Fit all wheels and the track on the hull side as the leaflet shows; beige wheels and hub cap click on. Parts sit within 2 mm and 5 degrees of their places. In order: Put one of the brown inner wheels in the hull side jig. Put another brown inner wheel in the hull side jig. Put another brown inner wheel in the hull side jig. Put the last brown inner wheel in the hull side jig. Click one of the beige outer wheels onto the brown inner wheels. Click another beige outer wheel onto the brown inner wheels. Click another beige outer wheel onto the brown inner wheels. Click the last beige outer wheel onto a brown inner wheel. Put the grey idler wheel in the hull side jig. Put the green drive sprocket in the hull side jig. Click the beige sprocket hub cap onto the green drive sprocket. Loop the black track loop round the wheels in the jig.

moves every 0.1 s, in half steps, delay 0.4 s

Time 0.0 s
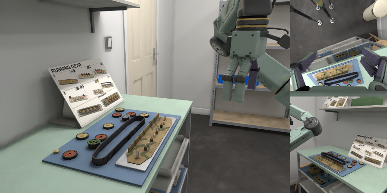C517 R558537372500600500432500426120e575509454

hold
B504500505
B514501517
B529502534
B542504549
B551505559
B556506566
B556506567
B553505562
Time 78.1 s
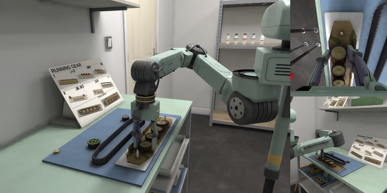C517 R499591413500600500407500536047e552528486

R500496500500500500510
R500498500500500500508
hold
hold
hold
hold
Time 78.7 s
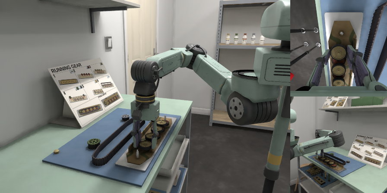C517 R499591413499600500407499536052e553527486

hold
R500486500
R500470506500500500496
R491462530500496500500
R481464557500492500500
R472478581500488500500
R470492595500486500500
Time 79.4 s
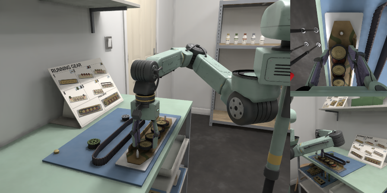C517 R499589413500600500407500536055e553526486

R467500599500486498500
R467502603500486500500
R467502601502486500500
R467500601502486500500
R465500600502486500500
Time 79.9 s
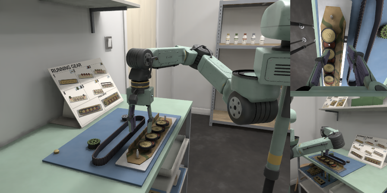C517 R493583431500600499404500528051e562531490

R465502600502486500500
R465502602502484500500
R465502600502486502500
R467508597502486502500
R470518591502488500500
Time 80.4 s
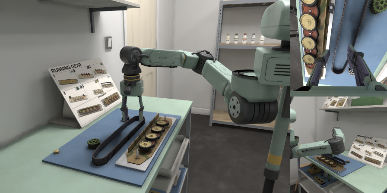C517 R484583458500600499401501515051e566537492

R477530561502492500500
R486536533
R493526512
hold
R500502500
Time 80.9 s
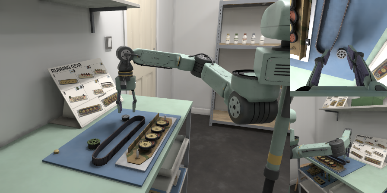C517 R476586482501600499400501504051e564541493

hold
R500500500
hold
hold
R500510500
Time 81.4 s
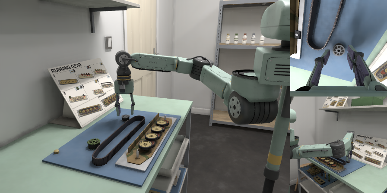C517 R475590485500600500400500503051e564542493

R500522498
R500528498
R500526500
R500520500
R500514500500500500479
R500510500
hold
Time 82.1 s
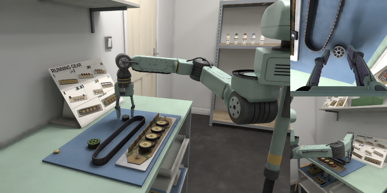C517 R475594485500600500400500503051e564545494

hold
hold
R500488500
R500476500
R500464500
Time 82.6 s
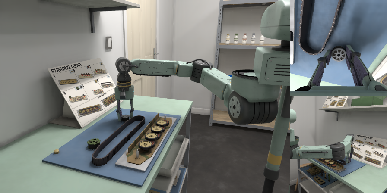C517 R475597485500600500400500503039e564546494

R504454500
R526446495500506500500
R554446493500512500490e552460500
R583464488500518500500e582454500
R601484485500522500500e600468499
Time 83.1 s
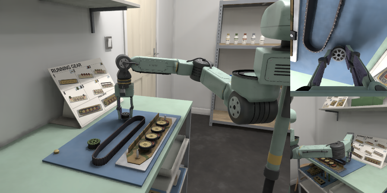C517 R475592485500600500400500503038e564542493

R607498483498524498500
R609502483498524498500
R609502483498524498500
R605504483498522498500
R585514486498518498500
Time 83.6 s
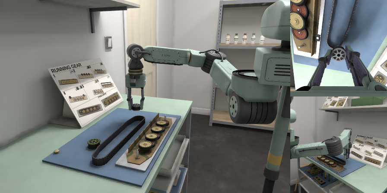C517 R494582482499600501401499517038e586534493

R561522489498512498500
R530520495
R512514499
hold
R500502500
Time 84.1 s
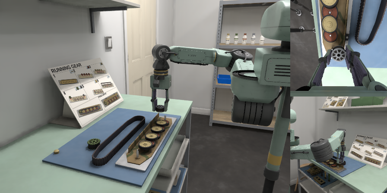C517 R519584478500600500406499535038e609536489

hold
hold
hold
R500504500
R500508500
R500512500
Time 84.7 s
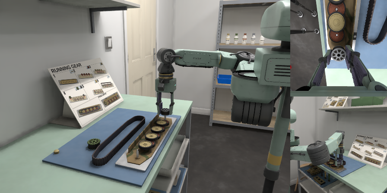C517 R522587477500600500407501536038e611537489

R500514500
R500516500
R500518500
R500518500
R500516500
R500514500
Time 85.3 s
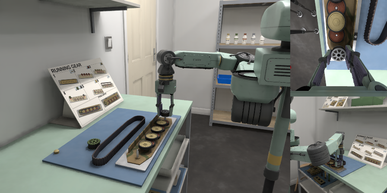C517 R522589477500600500407500536038e611538489

R500512500
hold
hold
R500502500500500500510
R500500500500500500508
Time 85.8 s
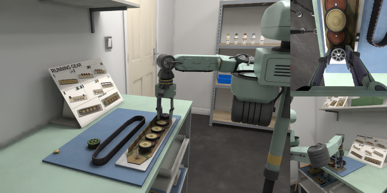C517 R522594477500600500407500536038e611540489

hold
hold
hold
hold
R500490500
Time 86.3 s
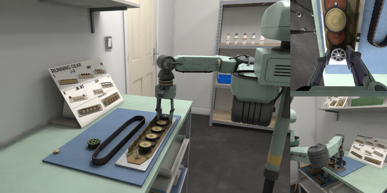C517 R522594477500600500407500536046e611540489

R500480500
R500470500
R496464498500502500513
R475460483500510500500
R450464462500518500500
R428478447500524500500
R419492440500528500500
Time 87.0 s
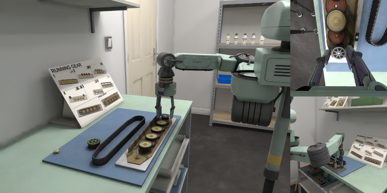C517 R522589477500600500407500536046e610537489

R415498436500530500500
R413498434500532502500
R413500436500532502500e396488497
R415500436500532502500e392506497
R413502434500532502500e392504489
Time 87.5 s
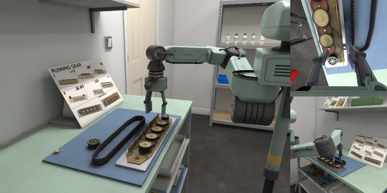C517 R506583466501600500416501554059e589528491

R415500436500530502500
R415498436500530502500e397502473
R415500436500530502500e397516471
R415502436500532502500e402514465
R417502438500532502500
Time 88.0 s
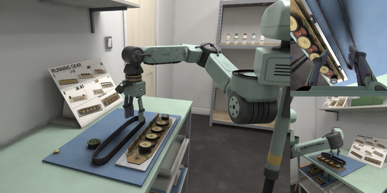C517 R483583449500600500435500576059e561526488

R419508438500528502500
R421518442500524502500
R444530459500516502500
R471536479500510502500
R488524493
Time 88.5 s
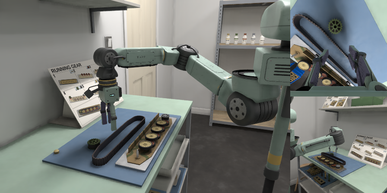C517 R461583432501600500458500591059e536528478

hold
R500500500
hold
hold
hold
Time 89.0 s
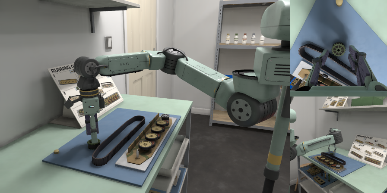C517 R451590425500600500469500595059e527530473

R502510500
R502522500
R502530500
R500528502
R500522502
R500514500500500500479
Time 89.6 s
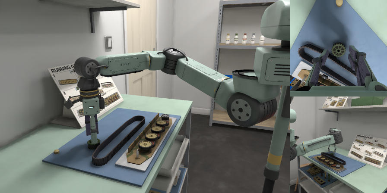C517 R451591424500600500468500595059e527531473

R500508498
R500504500
R500502500
hold
hold
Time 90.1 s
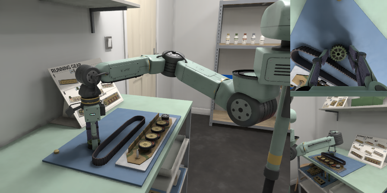C517 R451597425500600500468500595056e527533474

R500490500
R500476500
R500462500
R502456500500498500500
R504454498500490500500
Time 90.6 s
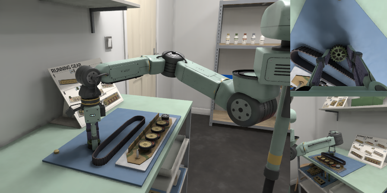C517 R451597425500600500468500595046e527533474

R510458494500480500500
R523466487500470498500
R535472482500466498500
R543480476500464500500
R547488472500462500500
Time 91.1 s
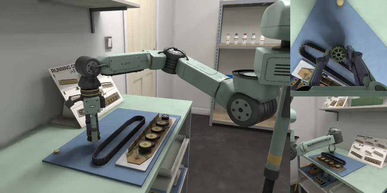C517 R452587424499600500464500593046e529528473

R549496472500462498500
R549500472500464498500
R547500472500464500500
R547500472500464500500
R549500472498464498500
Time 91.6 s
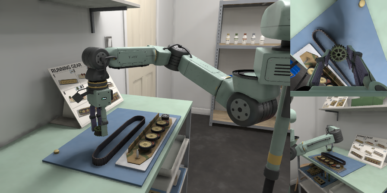C517 R462581419499600500436499577046e533527475

R549500474498464498500
R547500474500464498500
R549502472500462498500
R547502472500464498500
R547502474500464500500
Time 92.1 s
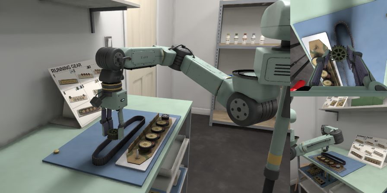C517 R475581411500600500415500552046e536528478

R543504476500464500500
R535508480500466498500
R525514485500472498500
R516514491498480500500
R508512496
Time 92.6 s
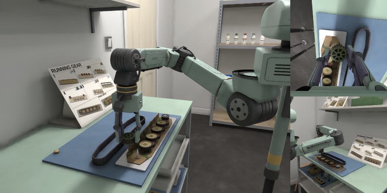C517 R487581404499600500402499521046e537530479

R502510498
hold
hold
hold
hold
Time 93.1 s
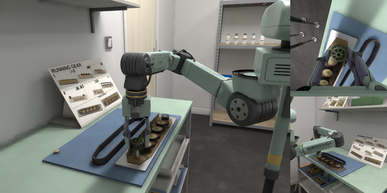C517 R492585401500600499400500502046e537533480

hold
R500506502
R500512504
R500516502
R498516500
R500518500
R500520500
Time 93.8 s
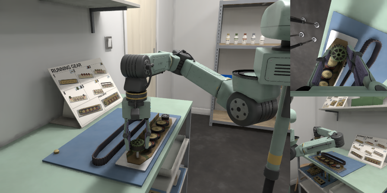C517 R492586402500600499400500503046e537533480

R500522500
R500520500
R500518500
R500514502
hold
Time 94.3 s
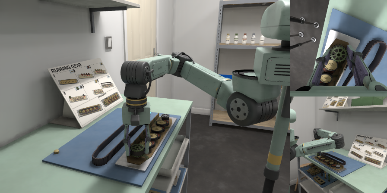C517 R492591402500600499400500503046e536536481

hold
R500504500502500500510
R500502500502500500508
hold
hold
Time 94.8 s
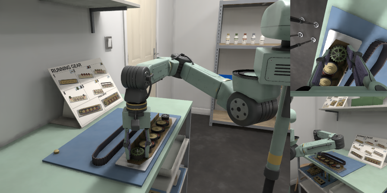C517 R492594402500600499400500503046e536537481

hold
hold
R500490500
R500478500
R500466500
R496460502500500500475
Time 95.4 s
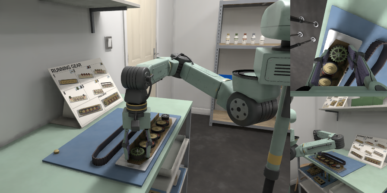C517 R492594402500600500400500503054e536536481

R470460507500504500500
R439468511500508498500
R415482514500512498500
R405494516500512500500
R399500517500514502500
